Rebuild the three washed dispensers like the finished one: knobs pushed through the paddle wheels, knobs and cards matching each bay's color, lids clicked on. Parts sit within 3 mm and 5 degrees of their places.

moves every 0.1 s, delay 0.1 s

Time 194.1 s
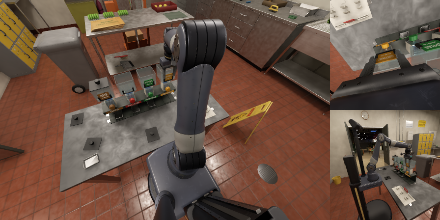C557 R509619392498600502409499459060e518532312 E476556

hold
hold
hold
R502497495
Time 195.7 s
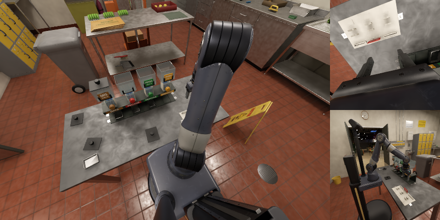C557 R551651375498600502408499460072e533534314 E476556

R529540492
R515533496
R506524498
R501514499
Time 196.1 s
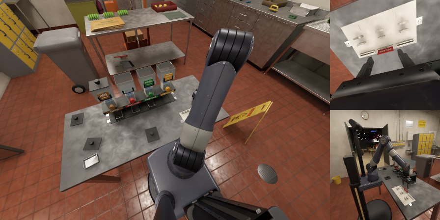C557 R562667372498600502408499460072e543541323 E476556

hold
hold
hold
hold
hold
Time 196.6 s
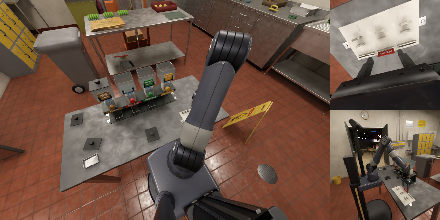C557 R562670372498600503408499460072e544543325 E476556

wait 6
R499509500
R500519500500500500497
R500522499
R500517499
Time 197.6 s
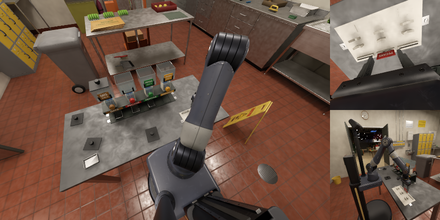C557 R562675372498600502408499460069e545545327 E476556

R500509499
hold
hold
R500499500500500500489
hold
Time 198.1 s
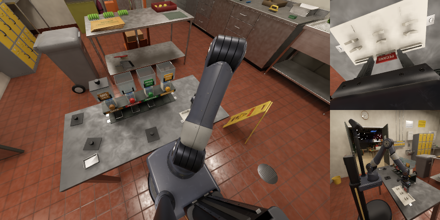C557 R562678372498600503408499460069e546547330 E476556

hold
hold
hold
hold
R500491499
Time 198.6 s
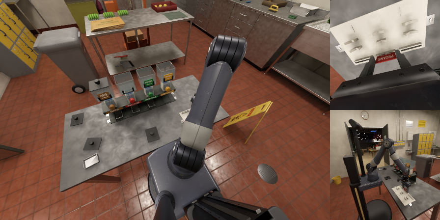C557 R562678372498600502408499460060e546547330 E476556

R498480499
R491470498
R481465497
R466464496
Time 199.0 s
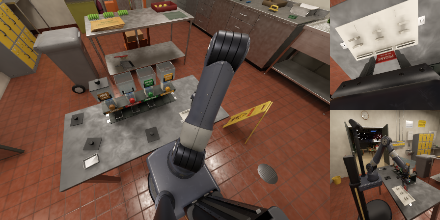C557 R559669372498600503408499460060e543543326 E476556

R454466495499500501500
R447467494499500502500
R446469493
R446470492499500502500
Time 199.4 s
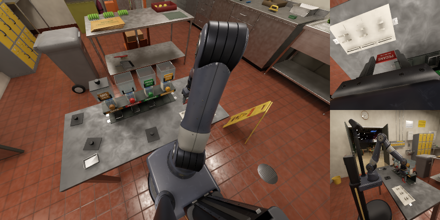C557 R540654370497600502408498460060e532534315 E476556

R445471492
R446471493499500502500
R447471492499500502500
R446469492499500502500
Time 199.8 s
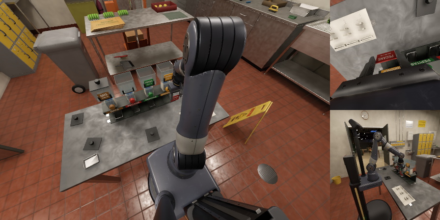C557 R514640367496600501408496460060e521528302 E476556

R446469492499500502500
R446469492499500503500
R447469491
R448468492499500502500
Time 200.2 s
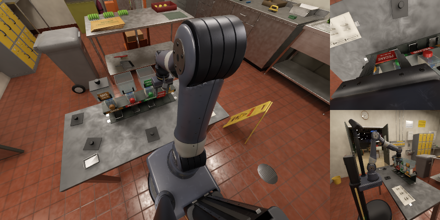C557 R491627364494600500408494460060e516526294 E476556

R447467492499500502500
R448468492499500502500
R448468493499500502500
R448470495499500502500
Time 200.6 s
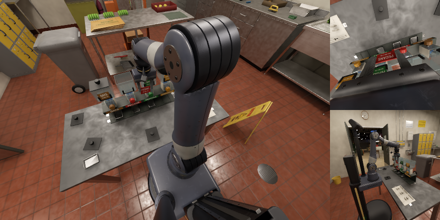C557 R471615362492600499409492460060e513526292 E476556

R450474497499500502500
R458483502
R468494508499500501500
R481502510
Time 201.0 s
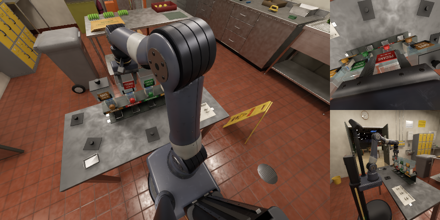C557 R452606362491600498409491460060e507528296 E476556

R492506509
R499504506
hold
hold
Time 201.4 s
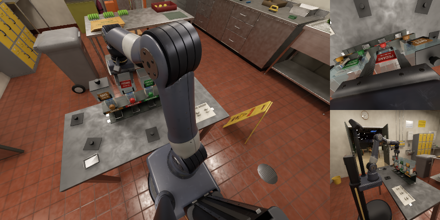C557 R448608365490599497409490461060e503530301 E476556

hold
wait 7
R501504503
R500508505
R499509504500499501500
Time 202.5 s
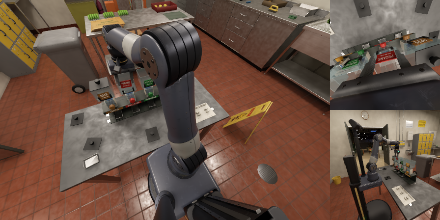C557 R448609366490599497409490460060e502531302 E476556

R500508501
R503506500
R503503501
R502503500501500498500
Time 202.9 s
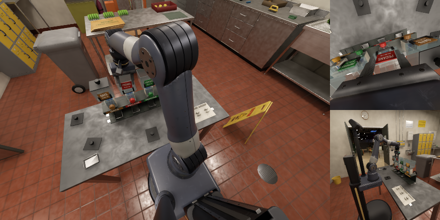C557 R448612367489599497409489460060e502531302 E476556

R501505499502500496500
R499507499503500494500
R498508498503500493500
R499509499502500495500
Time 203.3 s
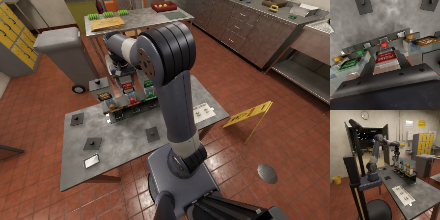C557 R448614367495600500409495459060e500532303 E476556

R500509499
R501510499
R501512500
hold
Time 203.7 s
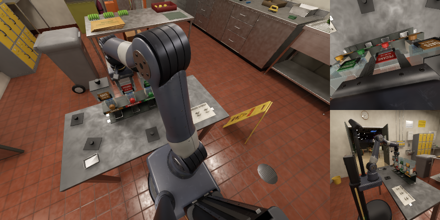C557 R447617367499600502409500459060e498532304 E476556

hold
hold
R502499500500500500508
hold
hold
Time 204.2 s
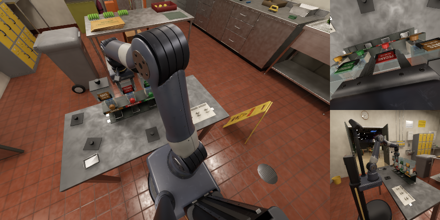C557 R447619367499600501409500459064e498533304 E476556

hold
R502497496
R505493489
R504493480500501500500
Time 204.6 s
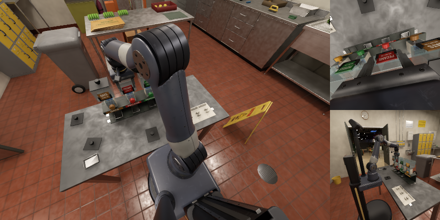C557 R448619366499600501409500459068e498532303 E476556

R498498472500502500500
R486508468500504500478
R472520466500505500500
R463529467499506500500
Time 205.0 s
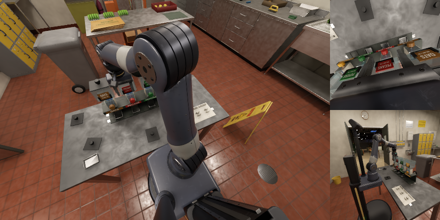C557 R444620354500600502407500463060e498530297 E476556

R460532468499506500500
R459532469500507500500
R458531470500507501500
R458531470499508501500
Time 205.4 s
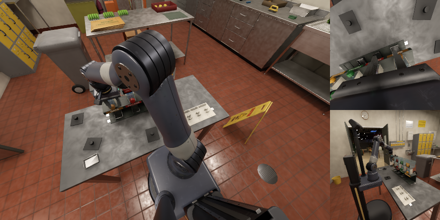C557 R428632342501600501404501471046e489534298 E476556

R459530469499508500500
R458530468499508500500
R458529468500507501500
R459528468500507501500
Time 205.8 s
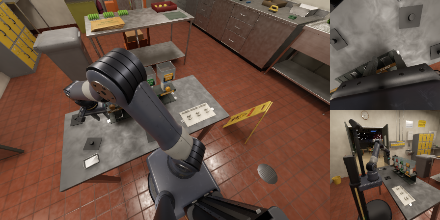C557 R407647328501600501401501484046e470545296 E476556

R460528468499507501500
R460530467499507501500
R462531468500506501500
R469531473500505501500
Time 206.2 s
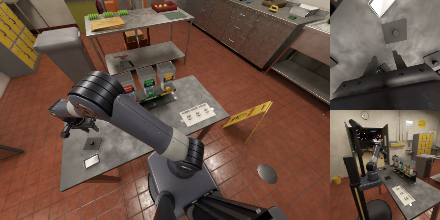C557 R389660314501600500400501494046e455557292 E476556

R480531482499504501500
R490526491
R497519497
R500510500
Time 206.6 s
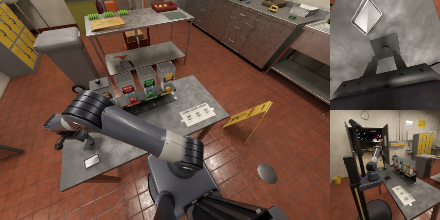C557 R381672308501600500400501499046e449565291 E476556

R501504500
R501500500
hold
hold
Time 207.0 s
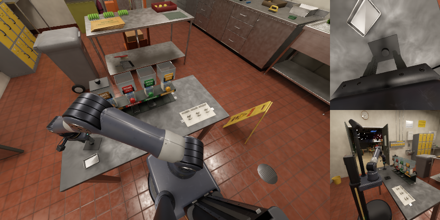C557 R381675307500600500400500499046e448567291 E476556

hold
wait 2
R501505500
R500512500
R500518500
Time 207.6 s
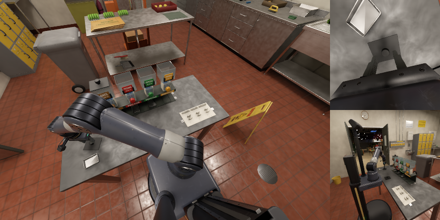C557 R381676308500600500400500499046e448567291 E476556

R501520500501501500489
R502517500
R502511500500500500500
R501505500
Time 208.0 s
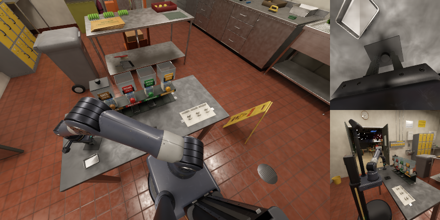C557 R381684308501600500400501500035e445572292 E476556

hold
hold
R501499500500500500482
hold
hold
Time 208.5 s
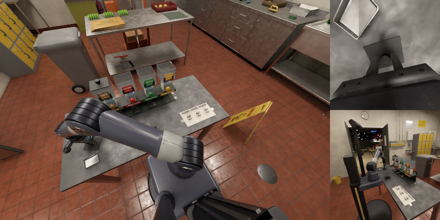C557 R381685308501600500400501500032e444573292 E476556

hold
hold
hold
R502490500
R504479501
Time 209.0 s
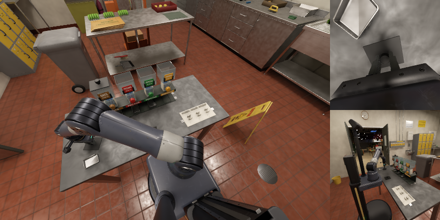C557 R381685308501600500400501499024e444573292 E476556

R512466508
R522457516500499500500
R529452522499496500500
R532452524499493500500
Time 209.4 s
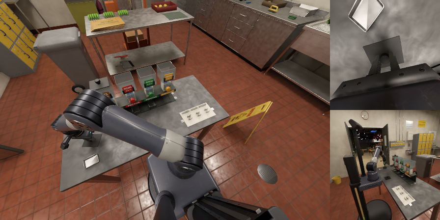C557 R386672311500600500400500499024e451563293 E476556

R535453524499491501500
R536454524499490501500
R537455524498489501500
R537456524498488500500
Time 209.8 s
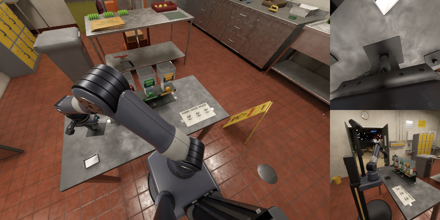C557 R400652321498600498401498487024e466547296 E476556

R538456524498488500500
R538457524498489500500
R539458524498490501500
R540458524499491500500
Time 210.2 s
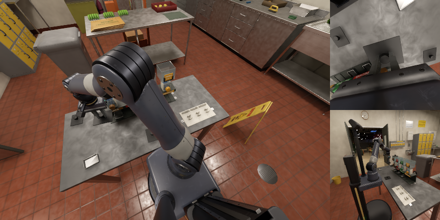C557 R415634331498600495405496470024e482537297 E476556

R540459524499493500500
R541459525499496500500
R542461526500498500500
R541463527
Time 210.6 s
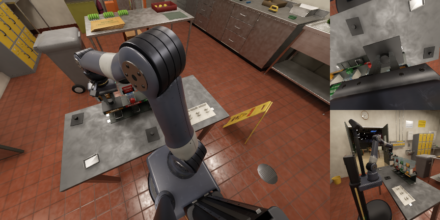C557 R433616341497600492408494460024e497530295 E476556

R542464529
R543465531
R542468534
R540471538
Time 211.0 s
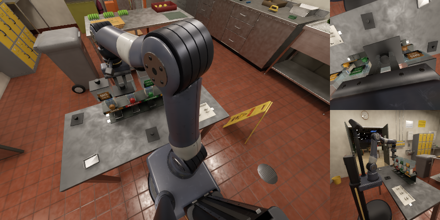C557 R451600353497600492409494459024e506528294 E476556

R537477544
R533483549
R526491553
R520498555
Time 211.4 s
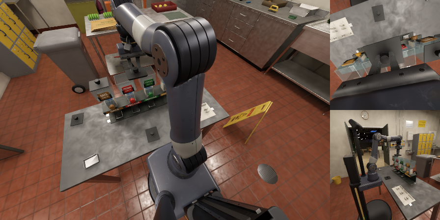C557 R466590371497600492409494460024e508529301 E476556

R513508547
R507515533
R503516516
R501513505
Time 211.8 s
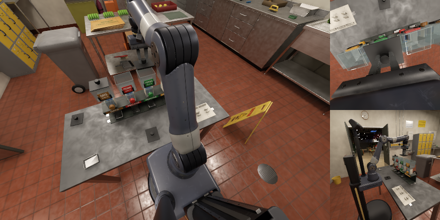C557 R473593390497600492409494460024e506536316 E476556

R501507499
hold
hold
hold
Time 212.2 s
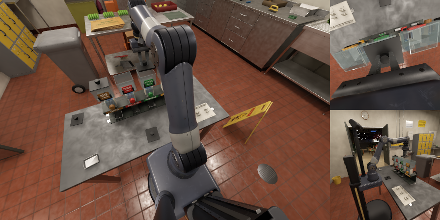C557 R473597392497600492409495460024e505537317 E476556

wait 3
R500508500500500499500
R499516500
R499516499
R500511499
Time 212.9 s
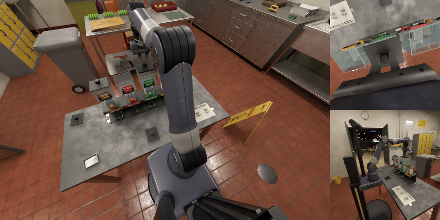C557 R473601392498600492409495460024e505537318 E476556

R501507499
R501505500
R502502502
R503501504
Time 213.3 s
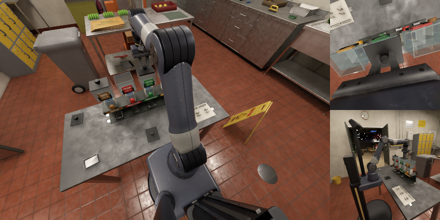C557 R473604392498600492409495460024e505537318 E476556

R502502502502500500500
R501503499504500499500
R500502496505500498500
R499502495504501498500
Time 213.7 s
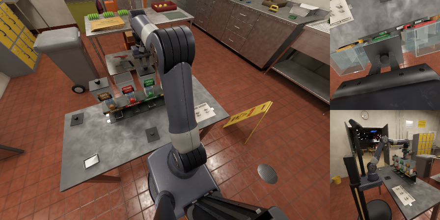C557 R473605393499600495409497459024e505537318 E476556

R500500496503501499500
R501500498501500500500
R501499499
hold
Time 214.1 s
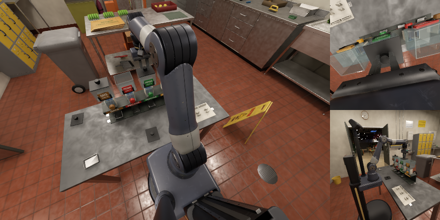C557 R473606392501600499408501460024e505536315 E476556

R501500499
R501504499
R501508499
R501512499
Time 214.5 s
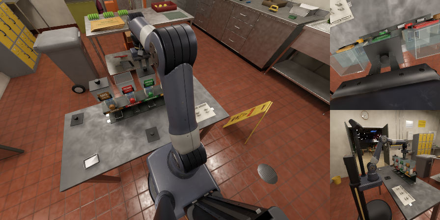C557 R473606392500600499408500460025e505536315 E476556

R501515500
R500515499
hold
hold
R500505499
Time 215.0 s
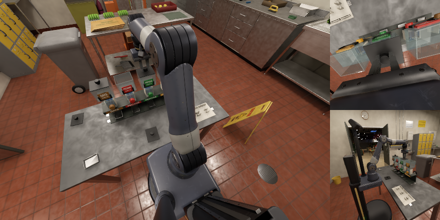C557 R473607392500600500408501460025e505536315 E476556

R500497499
hold
R500498499500500500513
hold
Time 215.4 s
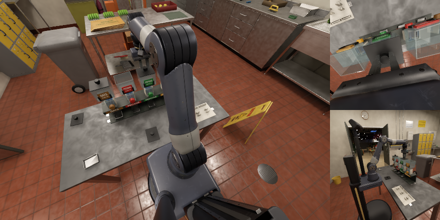C557 R473606392501600499408501460025e505536315 E476556

R501499499
hold
R501498499
R501490499
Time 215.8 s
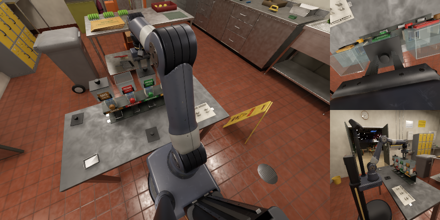C557 R473606392501600499408501460038e505536315 E476556

R501482499
R502477498501500501500
R504479494501499501508
R511491480501496501500
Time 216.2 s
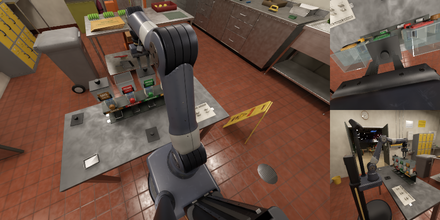C557 R473599391500600500408500460038e506534313 E476556

R519506465500492500500
R523518454500488500500
R522527451499484499500
R520532449499482499500
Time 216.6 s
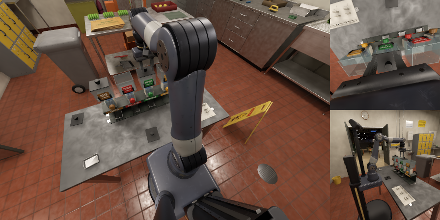C557 R480603376500600501415500447046e513527297 E476556

R517535450499480500500
R514537453499478500500
R512541453499476500500
R508543455500474500500
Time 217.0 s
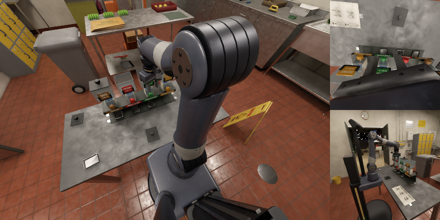C557 R486617357500600500432500426046e517525287 E476556

R504545457500472500500
R500545460499471500500
R496547463500471500500
R489549470502470501500
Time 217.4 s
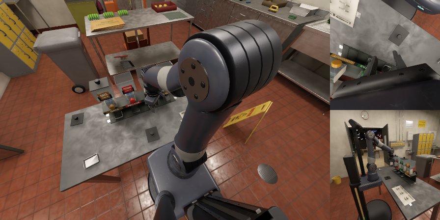C557 R487636339500600500468500405046e519524281 E476556

R483550476504470502500
R483549479502472502500
R486547480500475500500
R493541483498482499500
